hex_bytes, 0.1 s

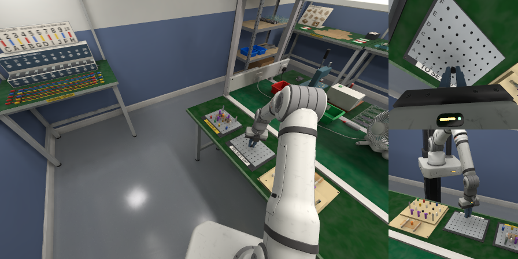R 341 739 588, -1 100 -1, 97 0 -24, 12. Base. Camera 1551, 0 72 70, 100 0 0

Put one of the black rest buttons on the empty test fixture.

8827C381B7F380880FFED800800800
